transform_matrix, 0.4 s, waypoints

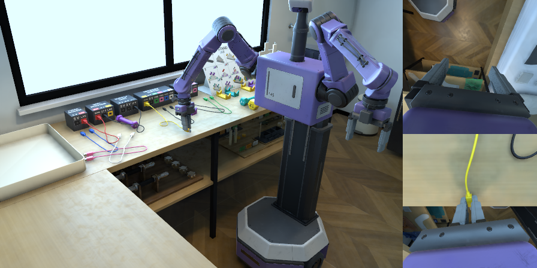R 398 -358 38, 2 14 -99, -98 -17 -4, 13. L 329 487 277, 0 0 -100, 0 100 0, 94. Base. Camera 1370 915 801, -57 -69 -45, -77 64 0
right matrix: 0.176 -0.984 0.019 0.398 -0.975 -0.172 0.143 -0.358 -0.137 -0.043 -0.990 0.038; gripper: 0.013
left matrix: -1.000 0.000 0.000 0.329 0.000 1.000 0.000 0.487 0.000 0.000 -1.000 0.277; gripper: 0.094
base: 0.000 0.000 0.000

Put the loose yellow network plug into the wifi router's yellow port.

right matrix: -0.148 -0.926 0.347 0.431 -0.981 0.182 0.069 -0.371 -0.127 -0.330 -0.935 0.042; gripper: 0.000
left matrix: -1.000 0.000 0.001 0.329 0.000 1.000 0.000 0.486 -0.001 0.000 -1.000 0.277
